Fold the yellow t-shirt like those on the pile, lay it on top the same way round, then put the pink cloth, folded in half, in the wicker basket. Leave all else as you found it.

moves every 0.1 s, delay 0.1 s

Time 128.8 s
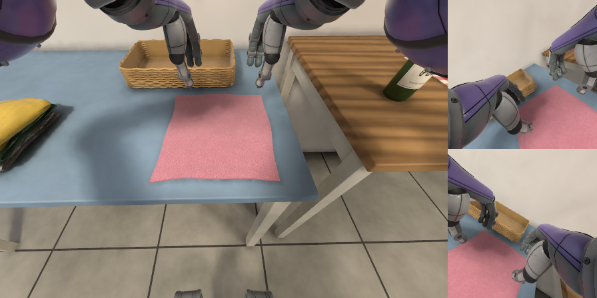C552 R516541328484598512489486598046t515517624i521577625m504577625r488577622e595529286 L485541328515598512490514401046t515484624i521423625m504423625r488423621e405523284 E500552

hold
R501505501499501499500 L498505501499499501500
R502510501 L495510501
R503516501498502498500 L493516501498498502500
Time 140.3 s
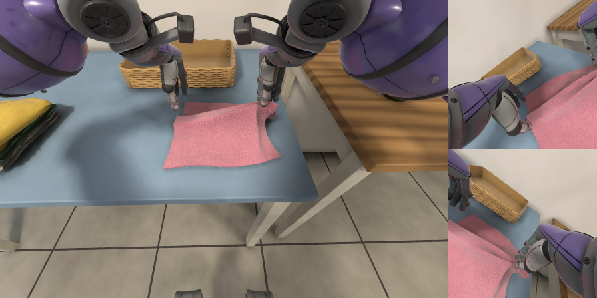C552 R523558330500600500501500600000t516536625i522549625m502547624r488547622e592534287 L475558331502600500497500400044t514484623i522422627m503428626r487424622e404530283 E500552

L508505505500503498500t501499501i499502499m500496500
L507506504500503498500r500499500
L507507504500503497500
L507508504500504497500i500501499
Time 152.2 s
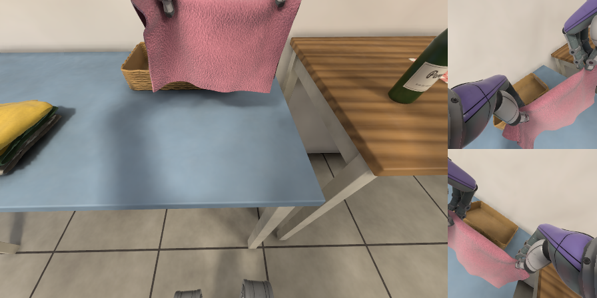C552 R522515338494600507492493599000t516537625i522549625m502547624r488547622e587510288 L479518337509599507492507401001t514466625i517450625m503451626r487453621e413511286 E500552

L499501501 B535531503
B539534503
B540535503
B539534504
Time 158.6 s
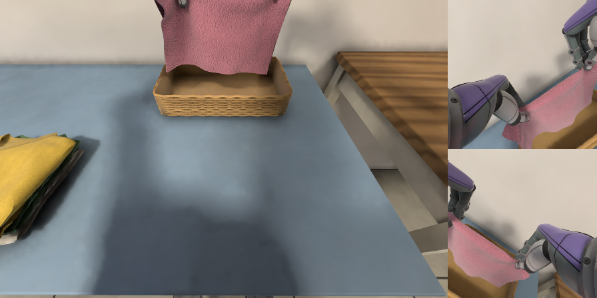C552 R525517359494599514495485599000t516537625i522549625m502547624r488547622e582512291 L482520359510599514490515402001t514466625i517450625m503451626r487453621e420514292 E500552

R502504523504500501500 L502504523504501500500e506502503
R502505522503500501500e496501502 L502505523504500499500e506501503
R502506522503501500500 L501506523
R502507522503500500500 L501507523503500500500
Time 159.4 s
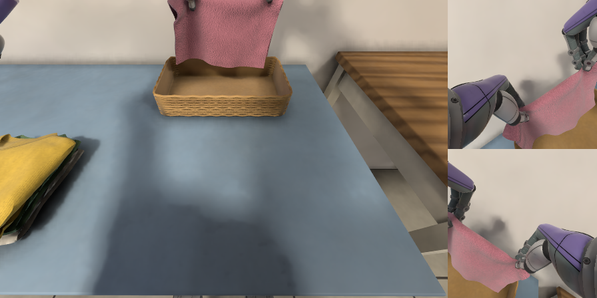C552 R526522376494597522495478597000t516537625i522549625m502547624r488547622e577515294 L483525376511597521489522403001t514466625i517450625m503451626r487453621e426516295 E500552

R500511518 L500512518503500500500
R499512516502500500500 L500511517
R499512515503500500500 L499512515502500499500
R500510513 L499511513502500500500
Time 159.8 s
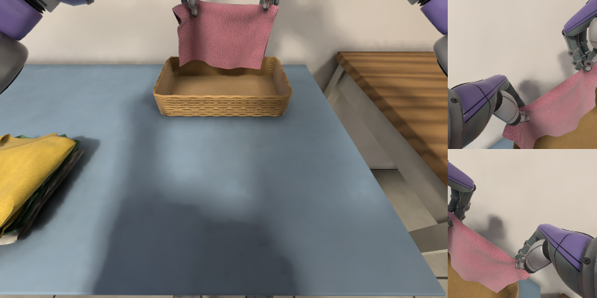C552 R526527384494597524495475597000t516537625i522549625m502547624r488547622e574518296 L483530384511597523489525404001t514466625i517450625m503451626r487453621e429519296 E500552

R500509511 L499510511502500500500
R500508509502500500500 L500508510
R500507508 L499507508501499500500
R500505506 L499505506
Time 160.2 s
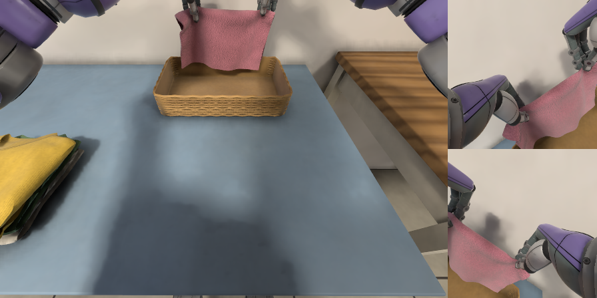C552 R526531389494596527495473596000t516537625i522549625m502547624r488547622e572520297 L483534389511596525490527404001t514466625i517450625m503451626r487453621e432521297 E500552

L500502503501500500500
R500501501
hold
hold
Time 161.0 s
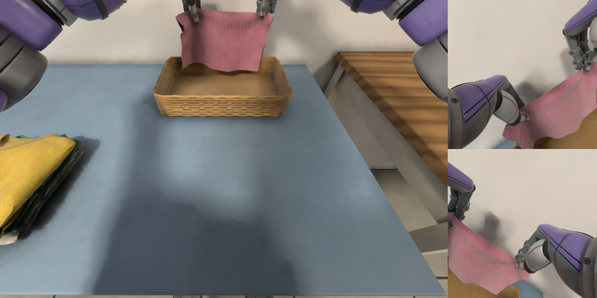C552 R526532390494596527495472596000t516537625i522549625m502547624r488547622e572521297 L483535390511596526490527404001t514466625i517450625m503451626r487453621e432522297 E500552

hold
R500504500 L500504500
R499508500 L500508500
R499511500 L500511500501500499500
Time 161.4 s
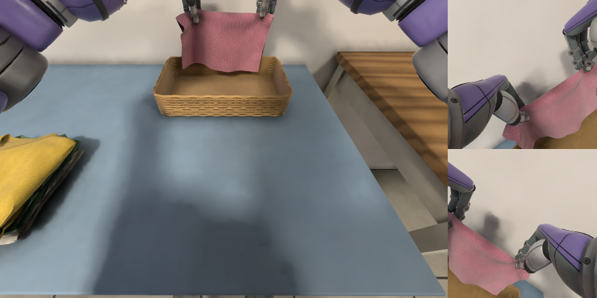C552 R525533390494596527495472596000t516537625i522549625m502547624r488547622e572521297 L483536390511596526490527404001t514466625i517450625m503451626r487453621e432522297 E500552

R500511499 L500511499
R500512499500500501500e506505498 L499511499
R500512498 L499511499499500500500
R500513497499500500500 L500512497e496504499
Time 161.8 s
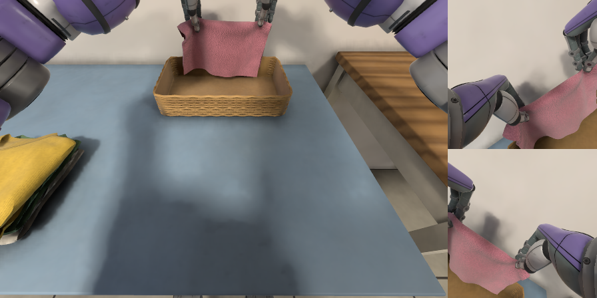C552 R525537389493596527495472596000t516537625i522549625m502547624r488547622e573524297 L482540389512596527490528405001t514466625i517450625m503451626r487453621e430525297 E500552

R500513495 L501514495e493504498
R500512493499500500500 L500512494499500500500
R500511492 L500511493
R500509491499500500500 L500509491499500500500
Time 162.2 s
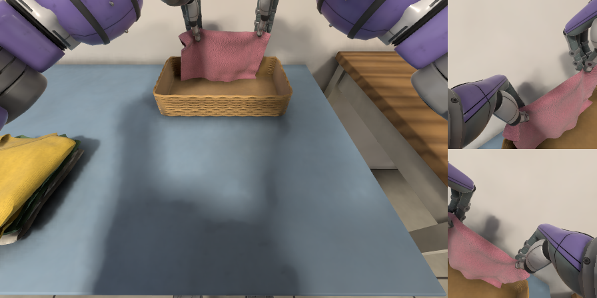C552 R525542387493596526495473596000t516537625i522549625m502547624r488547622e576526296 L483545387512596525490527404001t514466625i517450625m503451626r487453621e428527296 E500552

R500509489498500500500 L500509490
R500507487 L499507488499500500500
R500507486 L500507487
R500508487498500500500 L500507487498500500500
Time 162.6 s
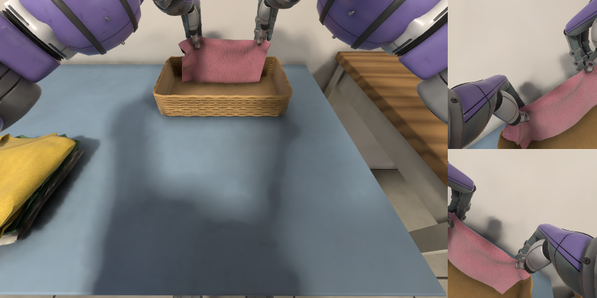C552 R525546382493597525495475597000t516537625i522549625m502547624r488547622e579529294 L482549383512596525490526404001t514466625i517450625m503451626r487453621e425530295 E500552

R500509488 L500508488
R499510490498500500500 L500509489498500500500
R500511491498500500500 L500510490
R500512491498500500500 L500510492498500500500
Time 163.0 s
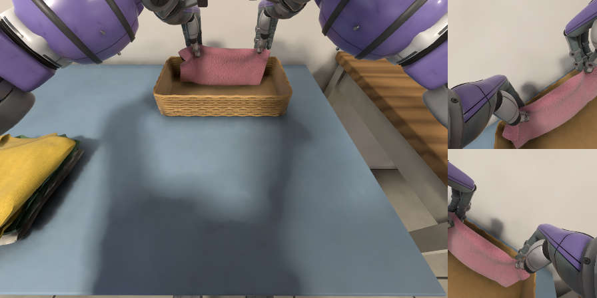C552 R525550377493597523496477597000t516537625i522549625m502547624r488547622e582531293 L483552378512597523490524403001t514466625i517450625m503451626r487453621e422532293 E500552

R500512491498500500500 L500511492
R500512492498500500500e506502497 L500512491498500501500
R500513492498500499500 L500512491498500501500
R500512492498500499500 L500511492498500500500
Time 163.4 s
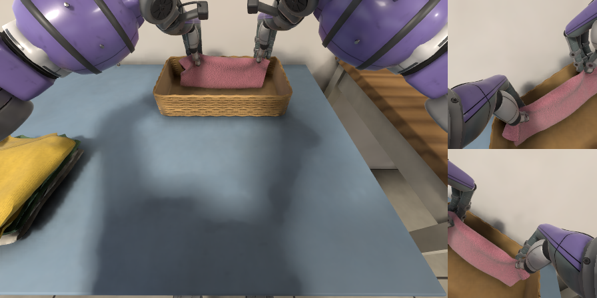C552 R525555374493598520495480598000t516537625i522549625m502547624r488547622e584533292 L483557374511597520490521403001t514466625i517450625m503451626r487453621e420534292 E500552

R500511492498500500500 L500510493498500500500
R500510492498500500500 L500510493498501500500
R500510492498500500500 L500510492497501500500
R500509493497500500500 L500509493497500500500
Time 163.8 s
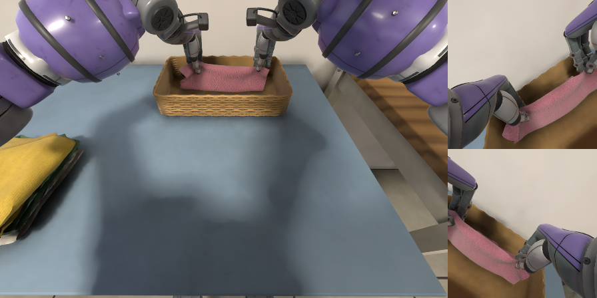C552 R525559370494598518495482598000t516537625i522549625m502547624r488547622e586534291 L483561371511598518489519402001t514466625i517450625m503451626r487453621e418536291 E500552

R500509493 L500508493e498500499
R500509494498500500500 L500508494498500501500e497500498
R500508494498500500500 L500507494498500501500e498500499
L500505497498500500500
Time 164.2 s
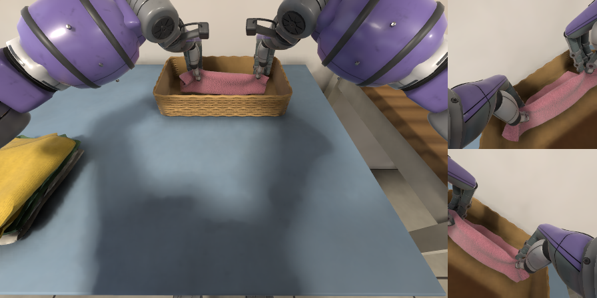C552 R525563368494599514496485599000t516537625i522549625m502547624r488547622e587536290 L482564368510598515489516402001t514466625i517450625m503451626r487453621e417537291 E500552

R500502499
L500500500
hold
hold
hold
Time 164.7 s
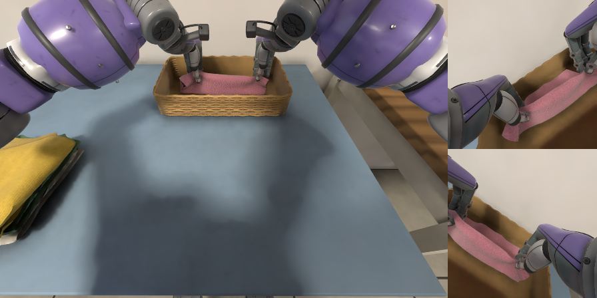C552 R525564367494599514496486599000t516537625i522549625m502547624r488547622e587537290 L483565368510599513489514402001t514466625i517450625m503451626r487453621e417537291 E500552

R500501498 L500501498
R500503496499500500500 L500503496499500500500
R500505494 L500504495
R500506494499500500500 L500505495498500500500
R500507494498500500500 L499506494
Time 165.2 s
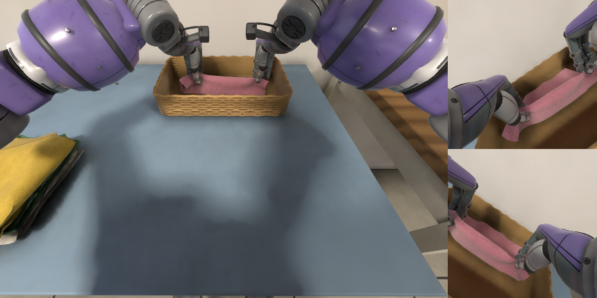C552 R525565365494599513496487599000t516537625i522549625m502547624r488547622e588537289 L483566366511599512490514401001t514466625i517450625m503451626r487453621e416538290 E500552

R501507494 L499507494498500501500
R500508494498499499500 L500508494
R500508494 L500508495498500501500
R500509494 L500508495
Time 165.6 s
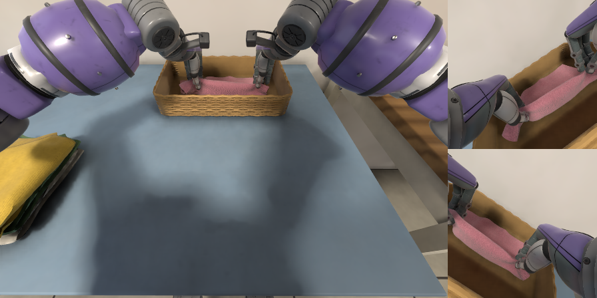C552 R525568363494599510495490599000t516537625i522549625m502547624r488547622e589539289 L483569364510599510489511401001t514466625i517450625m503451626r487453621e415539290 E500552

R500508495499500500500 L500507495499500500500
R500508496 L500508495
R500508496 L499508497499500500500
R500507497499500500500 L500507498
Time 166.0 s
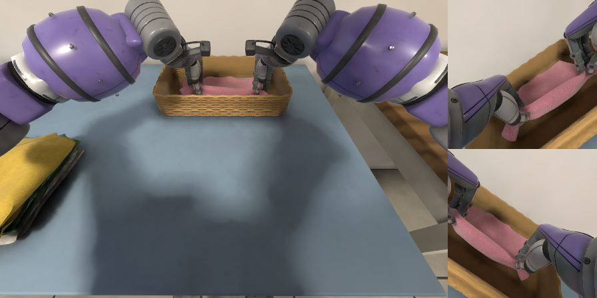C552 R525571361495599509495490599000t516537625i522549625m502547624r488547622e590540288 L482572362509599509489510401001t514466625i517450625m503451626r487453621e415540289 E500552

R501506498 L500505498
hold
hold
hold
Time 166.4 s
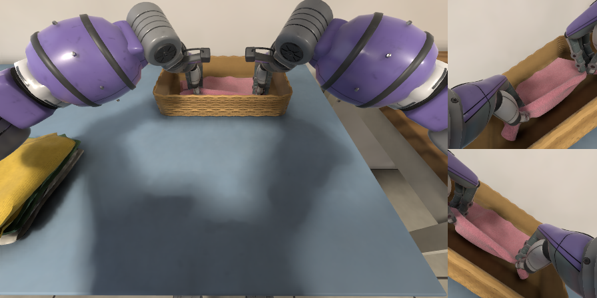C552 R525573360494599508495491599000t516537625i522549625m502547624r488547622e590541287 L482574361509599508489509401001t514466625i517450625m503451626r487453621e414541289 E500552

Rt503533484i497482491m502495497r499503500 L500500500499500500500t503478493i502511496m501505497r500497501
Rt501512494i499500498m501508500r498512501 Lt502494497i503497500m500491499r499488502
Rt499487500i500522501m501526502r498528501 Lt501513499i503477501m501478500r499471502
R500500501499500500500t499476500i500525500m500526501r499528500 L500500500499500500500t501519499i502472500m501476500r499473500
Rt500473500i499523499m501520500r501519499 L501499500t501521499i502474498m501484499r501481499
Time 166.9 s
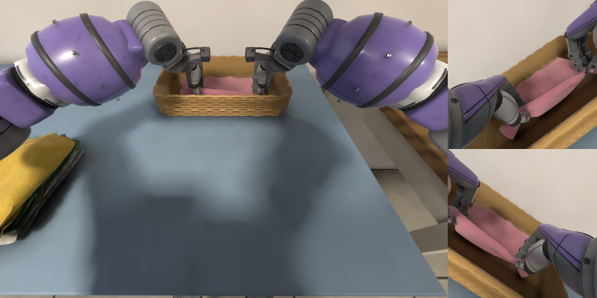C552 R525573360495600508495491599003t515537624i522555626m503556625r486559623e590541287 L482574361509599507489508401009t515467624i520445627m503442626r486440624e415541289 E500552

Rt500485500i499514499m501512500r502509499 Lt500511500i501487498m500488499r501492498
R500499500499501500500t500496500i499506500 L500499499t500503500r501496499
R500498500i500502500m500504500 L499499499499500500500
R499498500499500500500 L500498500m500499500
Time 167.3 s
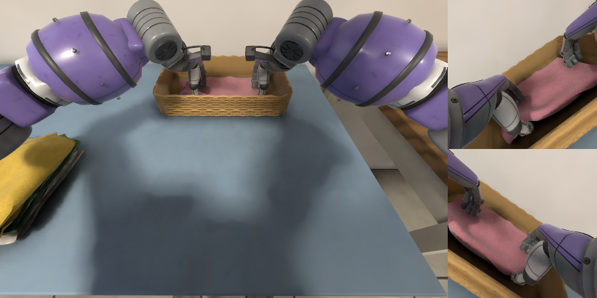C552 R525573360495600507495493600051t515513625i521580625m504579626r487579622e589541288 L483574360509599506489507401051t515486624i521421625m504421625r487421622e415541289 E500552

R499499500t500501500 L501498500499500500500
R500498500499500500500 L500498500499500500500i500500501
R500498500499500500500 L499498500498500500500
R500497501499500500500 L500497500
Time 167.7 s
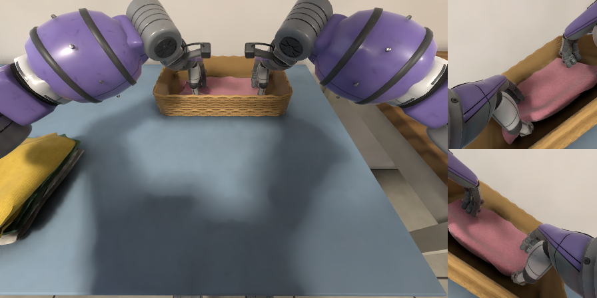C552 R525573360495600506495494600051t515514625i521579625m504580625r488580622e589540288 L483573360509599505489506401051t515486624i521420625m504421625r487420622e415540289 E500552

R500497501498500500500 L500496499499500500500
R500496500 L500496499499500500500
R500495500499500500500 L500495499498500500500
R500493500499500500500 L500493499
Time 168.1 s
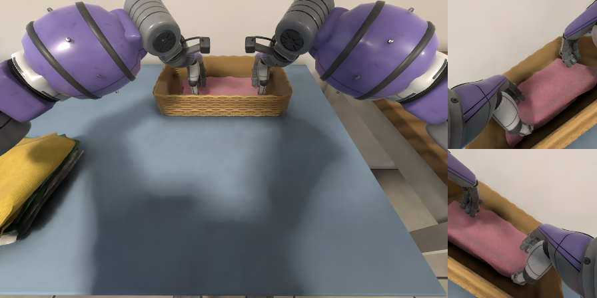C552 R525571360494600504495496600050t515514625i521579625m504580625r488580622e589540289 L482572360509600503489504401050t515486624i521420626m504421625r487420622e415539290 E500552

R500491500498500500500e499491502 L500490498499500500500
R500488499 L500487498499500500500
R500485498499500500500 L500484498498500500500e501487502
R500483498498500500500 L500482498
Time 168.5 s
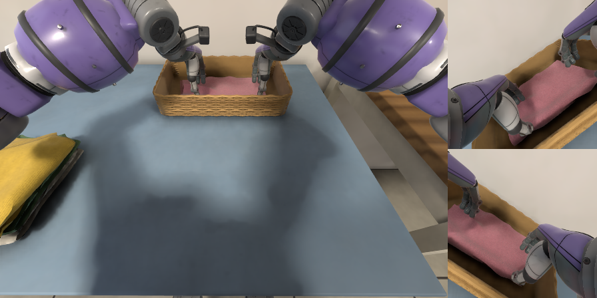C552 R525567360495600502495498600050t515514625i521579625m504580625r488580622e588536289 L483567359509600501489502401050t515486624i521420626m504421625r487420622e416536290 E500552

R500482498 L500481498498500501500
R500482498 L500481498
R500480498 L500480498
R500478498 L500479498
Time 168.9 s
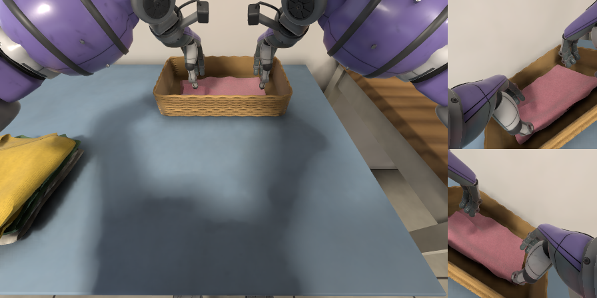C552 R525561359495600500495500600050t515514625i521579625m504580625r488580622e587533290 L482560359509600499489500401050t515486624i521420626m504421625r487420622e417532291 E500552

R500478498 L500478498
R500477498 L500477498
R500475497 L500475498
R500473497 L500473499
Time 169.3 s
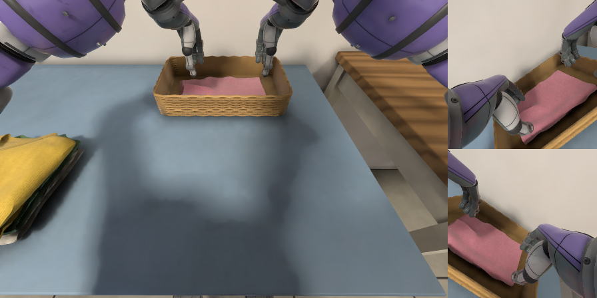C552 R525550358495600500495500600050t515514625i521579625m504580625r488580622e586528291 L482550358509600499489500401050t515486624i521420626m504421625r487420622e418527292 E500552

R500474498 L500474499
R500483499 L500483499
R500494499
hold
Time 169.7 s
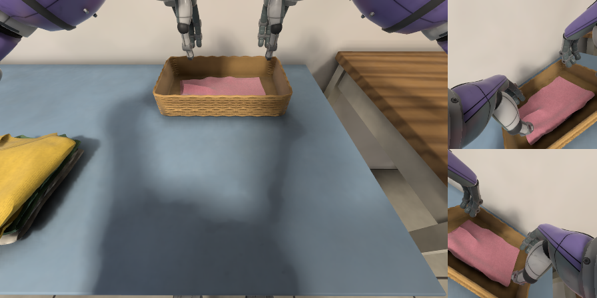C552 R525542357495600500495500600050t515514625i521579625m504580625r488580622e585524292 L482542357509600499489500401050t515486624i521420626m504421625r487420622e419524292 E500552

hold
R500499498t500497500i500503500m500503500r500503500 L500499497t500503500i500497500m500497500r500497500
R500498495t500491500i500508500m500508500r500509500e503495498 L500497495t500508500i500492500m500492500r500492500
R500496493t500486500i500514500m500513500r500514500 L500496493t500513500i500487500m500486500r500487500
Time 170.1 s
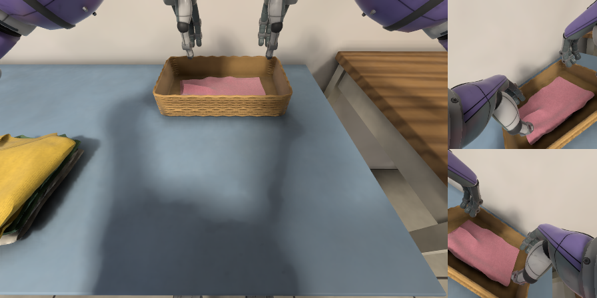C552 R525542357495600500495500600051t515514625i521580625m504580625r488580622e585524291 L482542357509600499489499401051t515486624i521420626m504420625r487419622e419523292 E500552

R500495491t500483500i500516500m500516500r500516499 L500495491t500517500i500484499m500484500r500485500
R500495490t500483499i500514500m500517500r500514499 L500495490t500517499i500486500m500483500r500484500
R500494489t500487498i500510500m500514500r500513500 L500494489t500514498i500490499m500486500r500486500
R500494488m500508500 L500494488i500493499m500492500r500492499
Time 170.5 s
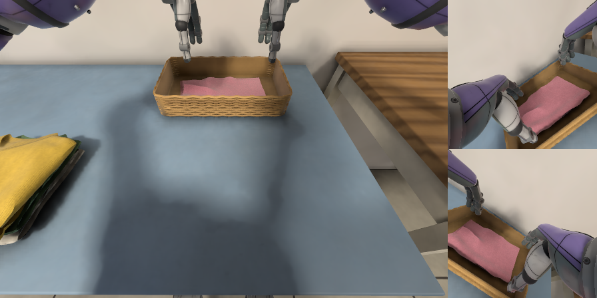C552 R525540353495600500495500600089t515495625i521598625m504598626r487598621e587523290 L482540353509600499489500401088t515505624i521401626m504402625r487402622e418523292 E500552

R500494487i500504499 L500493487r500496499
R500493486r500501500 L500492486t500501500e495494497
R500492486 L500492486i500497499e494492496
R500492486 L500493486500500500500
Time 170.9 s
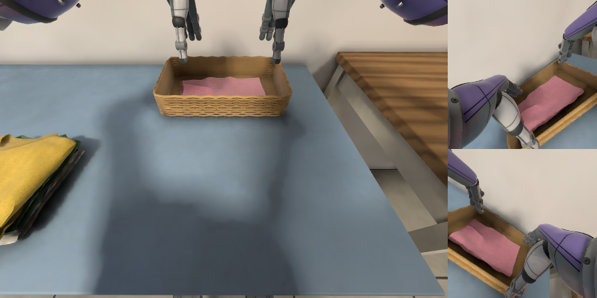C552 R525537348495600500495499600096t515488623i521605624m504606626r487607622e589522289 L482537348509600499489500401096t515513623i521396625m504394625r487393621e416522291 E500552

R500492485 L500493485
R499492485 L500492485
R500492485 L500492485
R500492486 L500492485
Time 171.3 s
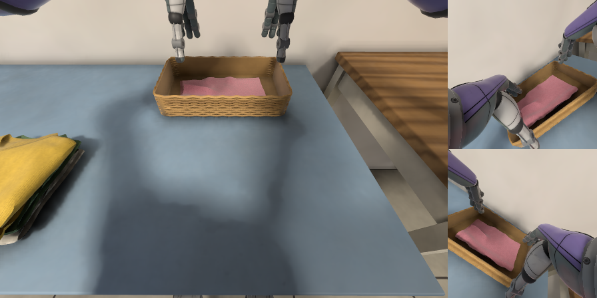C552 R525534342495600500495499600096t515488623i521606624m504606626r487607622e590521288 L482534342509600499490500401096t515512623i521395624m504394625r487393621e414520289 E500552

R500493486 L500492486
R500493486 L500492486
R500493486 L500493487500500500500
R500493487 L500494487
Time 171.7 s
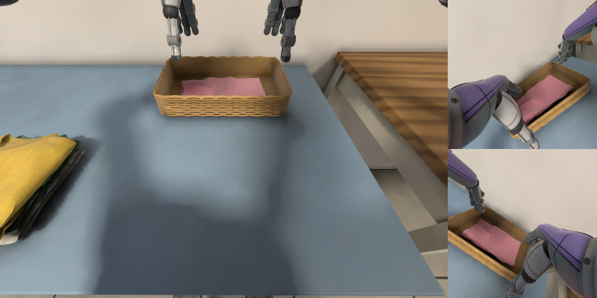C552 R525531336495600500495499600096t515488623i521606624m504606626r487607622e591519288 L483531336509600499489500401096t515512623i521395624m504394625r487393621e413518288 E500552

R499494489 L500494488
R500495490e502491497 L499494490
R500495491e505489495 L500495491
R500495492e505489495 L500496492
